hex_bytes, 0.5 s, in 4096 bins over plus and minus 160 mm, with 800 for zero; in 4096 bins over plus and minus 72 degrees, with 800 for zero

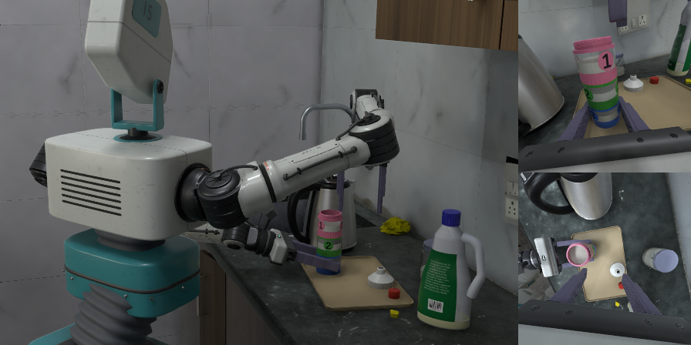R 253 466 1593, 0 100 1, 99 0 -17, 83. L 194 627 1641, 95 30 10, 11 0 -99, 62. Base. Camera 657, 0 23 97, 100 -1 0

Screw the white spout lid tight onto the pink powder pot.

6F89DC9DF80080523160780080080080080080094C800800800
